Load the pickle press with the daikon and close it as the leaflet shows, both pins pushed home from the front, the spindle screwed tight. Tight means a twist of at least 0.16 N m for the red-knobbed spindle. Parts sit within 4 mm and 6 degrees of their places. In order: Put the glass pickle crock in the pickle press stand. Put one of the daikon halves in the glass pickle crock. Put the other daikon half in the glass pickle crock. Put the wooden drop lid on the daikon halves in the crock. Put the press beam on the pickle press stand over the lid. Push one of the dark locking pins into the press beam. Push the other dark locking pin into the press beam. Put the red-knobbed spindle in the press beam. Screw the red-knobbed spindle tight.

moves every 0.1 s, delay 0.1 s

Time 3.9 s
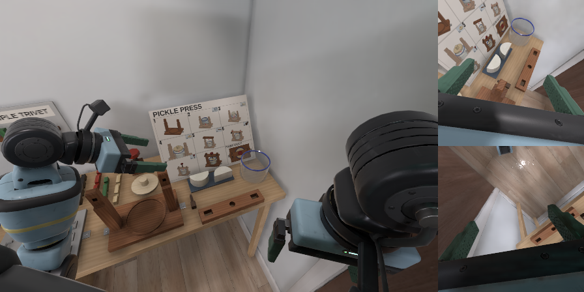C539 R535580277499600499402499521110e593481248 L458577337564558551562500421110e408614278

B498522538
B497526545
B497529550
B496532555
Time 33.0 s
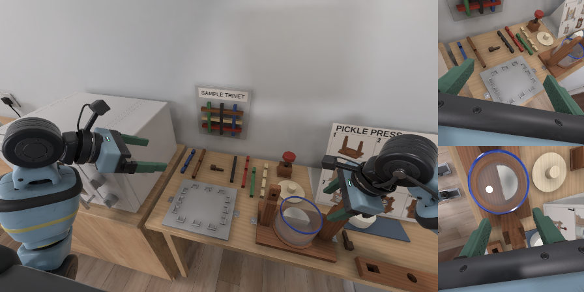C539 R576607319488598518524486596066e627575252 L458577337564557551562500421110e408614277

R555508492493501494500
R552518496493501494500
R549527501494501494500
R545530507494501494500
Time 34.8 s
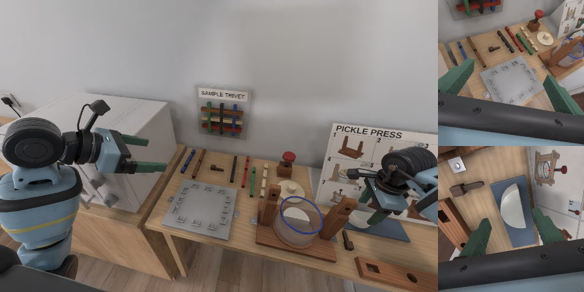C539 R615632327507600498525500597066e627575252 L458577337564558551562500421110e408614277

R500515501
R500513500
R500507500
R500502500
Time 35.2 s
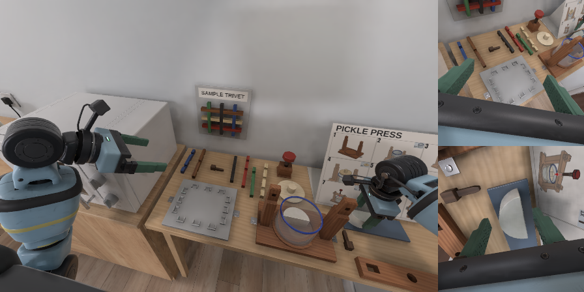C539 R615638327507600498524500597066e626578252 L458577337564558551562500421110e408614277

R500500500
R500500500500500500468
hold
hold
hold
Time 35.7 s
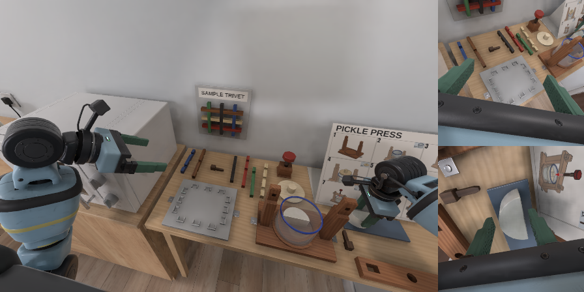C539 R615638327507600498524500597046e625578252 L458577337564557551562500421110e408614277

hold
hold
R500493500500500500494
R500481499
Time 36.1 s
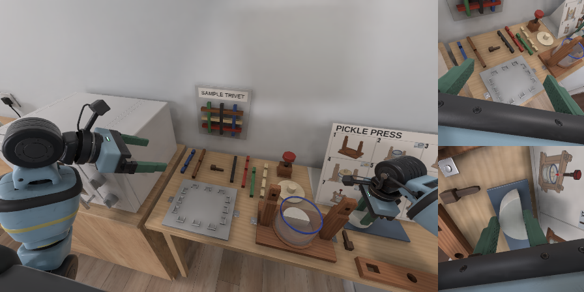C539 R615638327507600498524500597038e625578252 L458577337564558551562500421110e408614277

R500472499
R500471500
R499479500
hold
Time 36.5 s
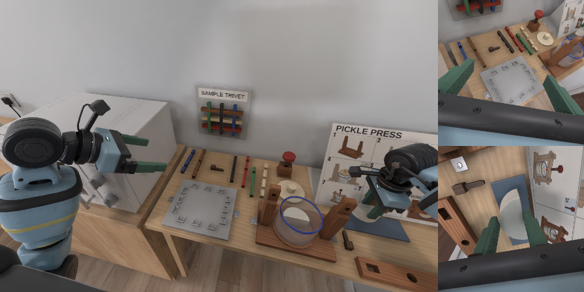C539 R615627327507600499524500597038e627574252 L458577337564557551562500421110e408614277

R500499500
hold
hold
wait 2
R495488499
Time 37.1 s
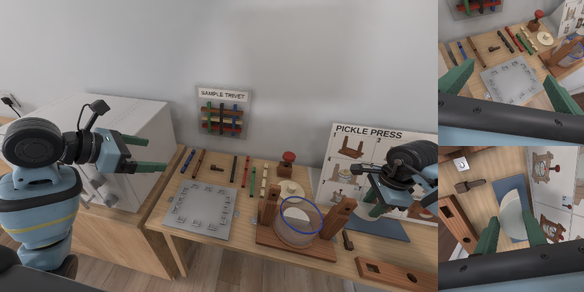C539 R615626327507600498524500597038e627573253 L458577337564557551562500421110e408614277

R490474498499500502500
R486461497499499504500
R482455496498499504500e502480507
R481452497498500504500e504469508
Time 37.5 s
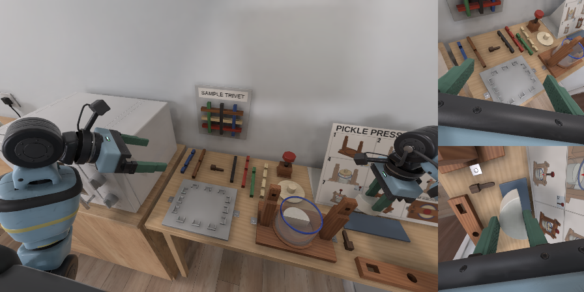C539 R610613327503600497523502597038e628570253 L458577337564557551562500421110e408614277

R480453497498500505500e504463508
R477455496497500505500e502463507
R471457495498500505500e499464508
R464464495498499505500e496466509
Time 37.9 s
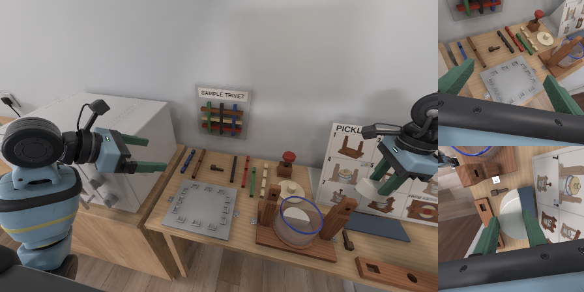C539 R599590325496600494523507597038e629551258 L458577337564558551562500421110e408614277

R458472495498499505500e493474511
R453483494498500504500e490487514
R449492494498500504500e488497515
R449502494498499505500e487503516
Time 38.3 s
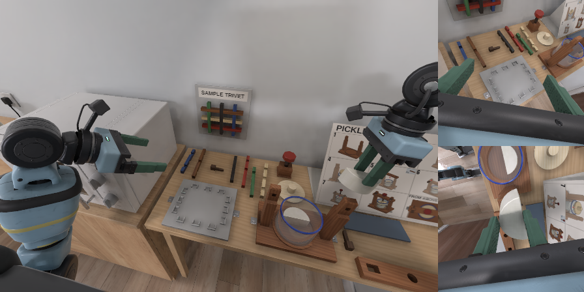C539 R581581322491599491522511597038e626544261 L458577337564558551562500421110e408614277

R452513494498499505500
R460527495498500505500
R471535497498500505500
R482544498498499505500
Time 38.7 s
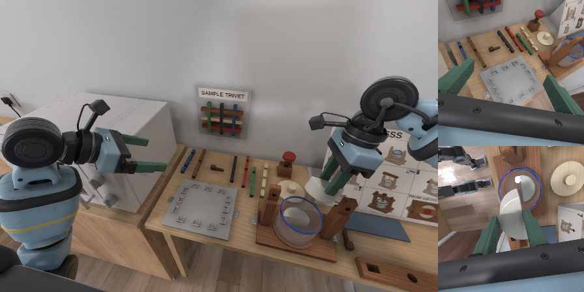C539 R562589320484598488520515597038e621548268 L458577337564557551562500421110e408614277

R491546499498499505500
R497538500
R500527500499500502500
R500513500
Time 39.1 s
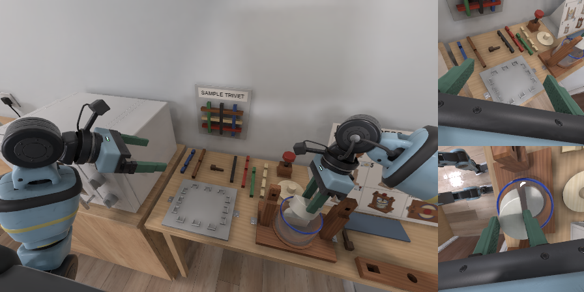C539 R558607319478596485518519596038e620558268 L458577337564558551562500421110e408614277

R500504500
hold
hold
R501509499500500501500
R501519498
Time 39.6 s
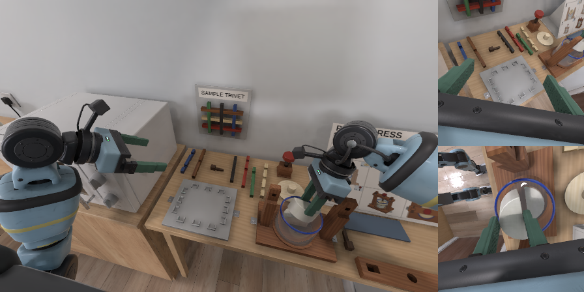C539 R558610319478596485518520596038e620560268 L458577337564557551562500421110e408614277

R502523498
R501522498
R500522498
R500521498
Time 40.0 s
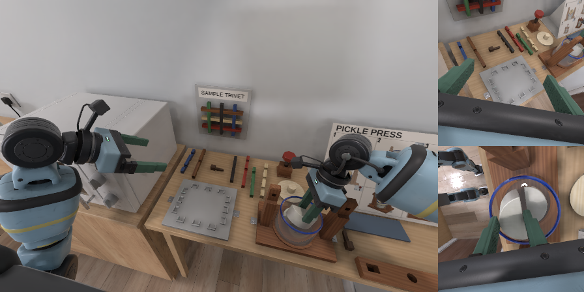C539 R559619318477596485518520596038e620564266 L458577337564558551562500421110e408614277

R500519498500500501500
R500517498
R501512499
R500508499
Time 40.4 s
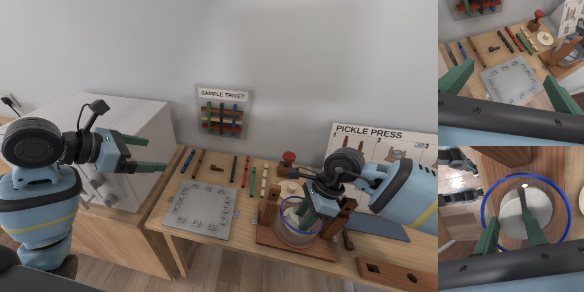C539 R559628317476596485518520596038e620569265 L458577337564558551562500421110e408614277

hold
R500501500500500500510
R500499500500500500506
hold
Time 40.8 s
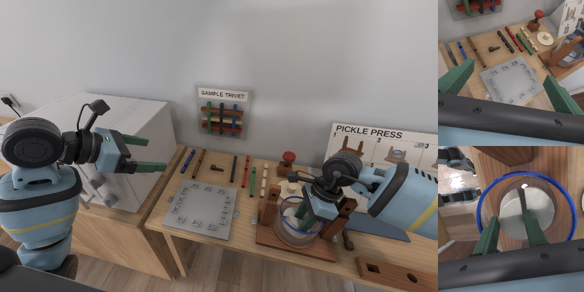C539 R559630317476596485518520596038e620570265 L458577337564557551562500421110e408614277

hold
R500499500
R500494501e500493502
R500487502
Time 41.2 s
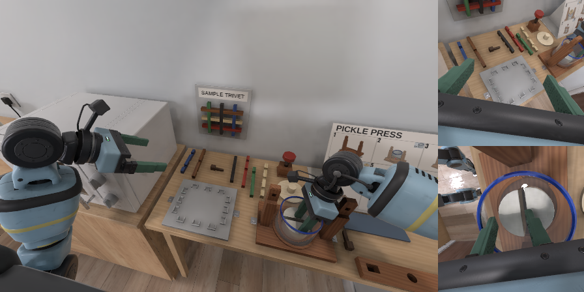C539 R559630317476596485518520596044e620569265 L458577337564557551562500421110e408614277

R500480502
R500476502
R500469504
R500466505
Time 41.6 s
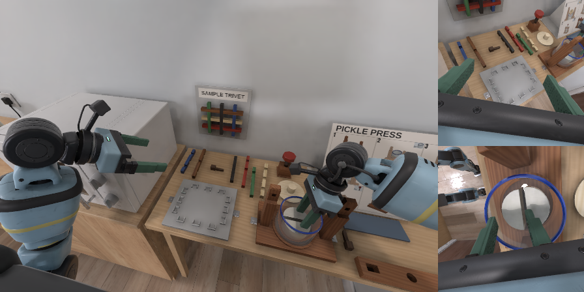C539 R559622318476596485518520596044e620565266 L458577337564558551562500421110e408614277

R499471504
R499480503
R500490501
hold
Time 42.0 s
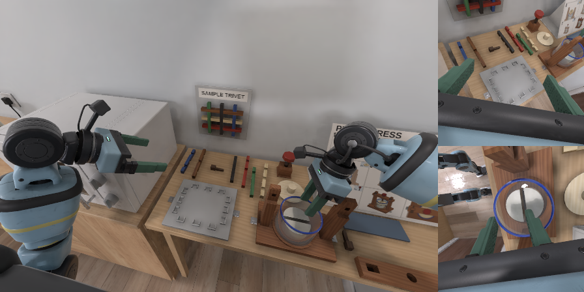C539 R559609320476596484518520596044e620560268 L458577337564557551562500421110e408614277

hold
hold
R496497499505505503500
R492492498510510507500
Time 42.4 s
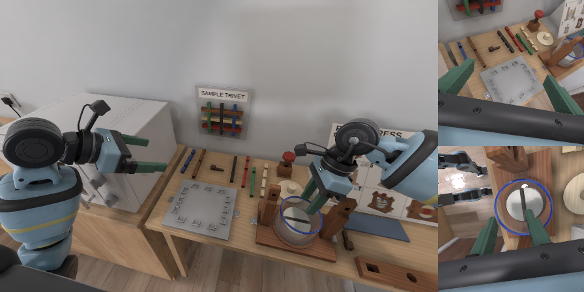C539 R558608320475596486519519596044e620560268 L458577337564558551562500421110e408614277

R488486496514514512500
R485483496517518517500
R485481495518520519500
R485480495518519520500
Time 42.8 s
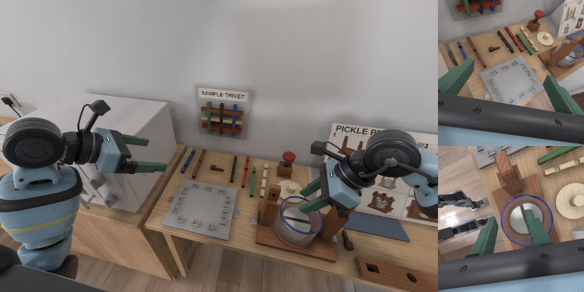C539 R553602319457589515540504592044e628561257 L458577337564557551562500421110e408614277

R485479495518518521500
R487480495516516521500
R490483496512512518500
R493488497508508512500
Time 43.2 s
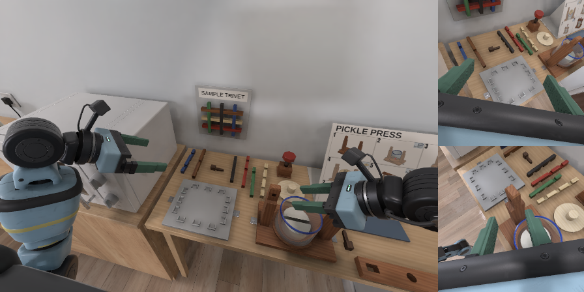C539 R548593317442566548563498578044e636565240 L458577337564557551562500421110e408614277

R496494499504504506500
hold
R500500500500500501500
hold
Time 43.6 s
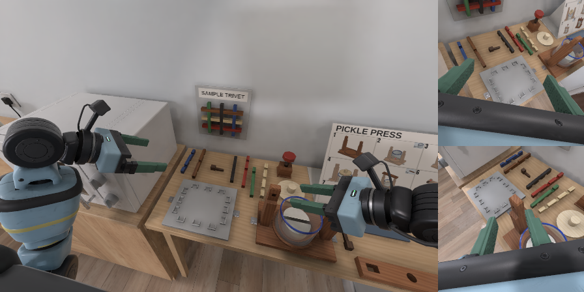C539 R546591316440558555567500574044e638567236 L458577337564557551562500421110e408614277

hold
B500500499
B499500492
B497499480
B495499465
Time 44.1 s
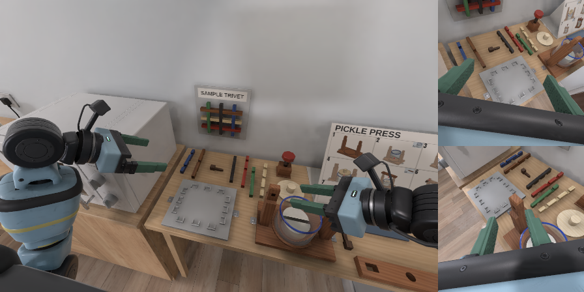C539 R546591316440558555567500574044e638567233 L458577337564558551562500421110e409614277

B494499452
B493499442
B492499435
B491498430
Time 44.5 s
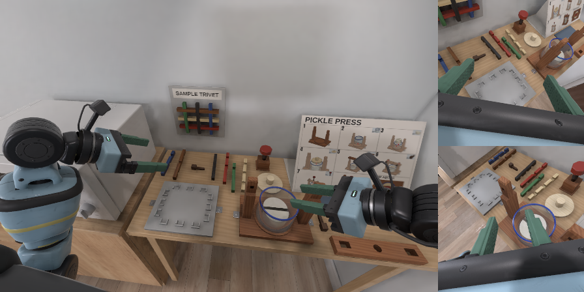C539 R546591316440558555567500574044e638567235 L458577337564558551562500421110e408614277

B491498429
B491499430
B492499436
B493499444
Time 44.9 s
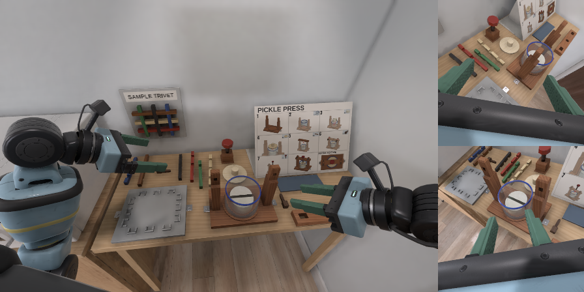C539 R546591316439558555567500574044e637567235 L458577337564558551562500421110e408614277

B494499455
R500501501 B496499468
B498499483
hold
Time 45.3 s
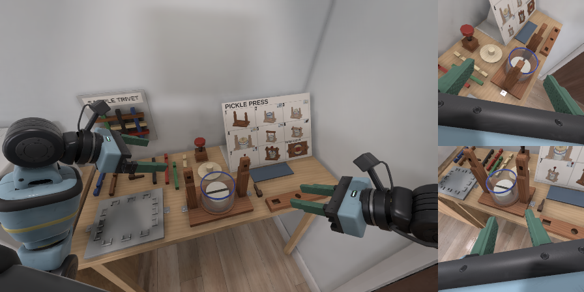C539 R546591316439558555567500574044e638567235 L458577337564558551562500421110e408614277

hold
hold
hold
hold
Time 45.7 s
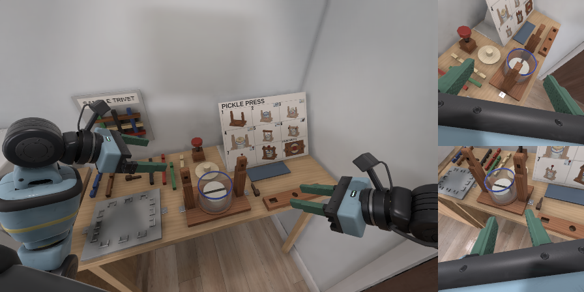C539 R546591316440558555567500574044e638567235 L458577337564557551562500421110e408614277

L506502511499502502500
L513506523498503503460
L518515533498505505460
L521526538498507506460
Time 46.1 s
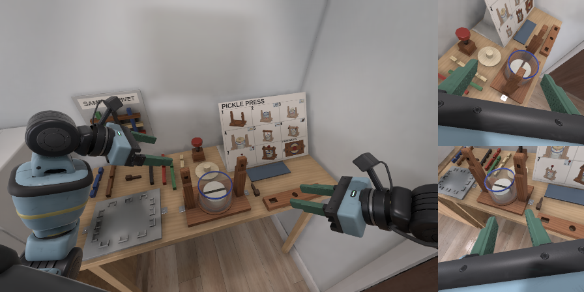C539 R546591316440558555567500574044e638567235 L462579344564561547559500419093e409612281

L521536538497507506472
L520543535497507507500
L518546533497508507500
L518546533497508506500
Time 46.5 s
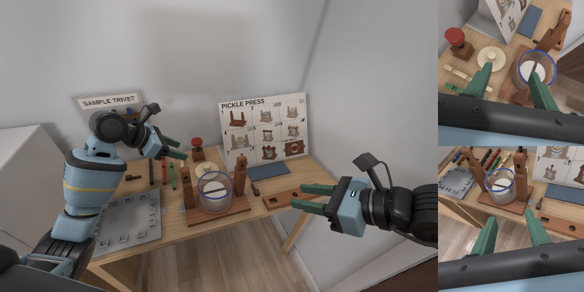C539 R546591316440558555567500574044e638567235 L472598362562570535548501412058e415609288

L518546533498508506500
L518546533498508506500
L518544531497508506500
L516541529497507505500
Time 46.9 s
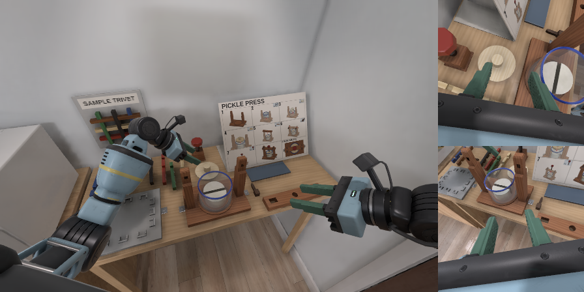C539 R546591316440558555567500574044e638567235 L480618377560577523536501407058e424604296

L512533523498505504500
L508522516499504503500
L504511508
hold
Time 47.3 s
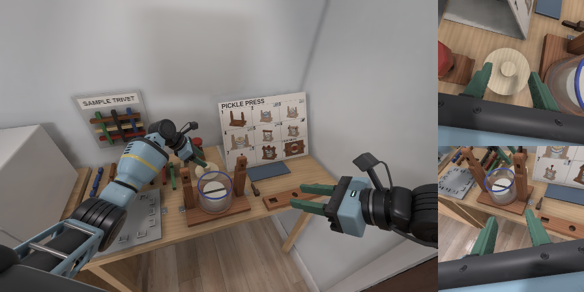C539 R546591316440558555567500574044e638567235 L483628384558580517530499404058e430599301

L500500500
hold
hold
hold
L503510502
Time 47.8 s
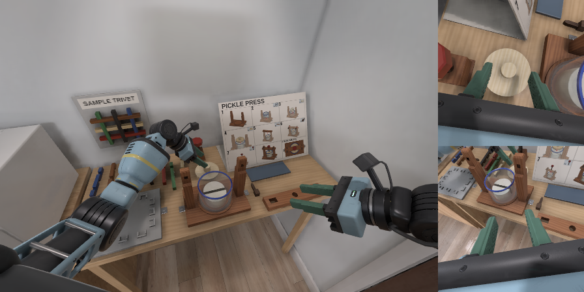C539 R546591316439558555567500574044e638567235 L484629384558580518530500405058e430599302

L505521503
L506524502
L506521502
L504518502
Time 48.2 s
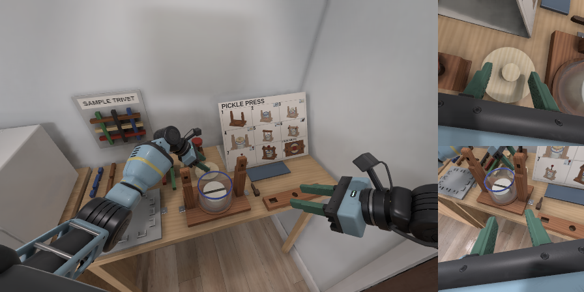C539 R546591316440558555567500574044e638567235 L486637385558580518530500405058e433599302

L503514501
L502508500
hold
hold
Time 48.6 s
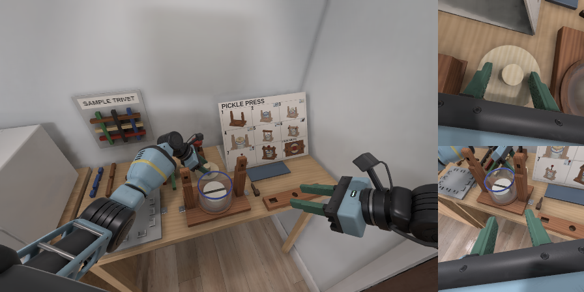C539 R546591316440558555567500574044e638567235 L487642386558580518530500405058e435599302

L500500500500500500464
hold
hold
hold
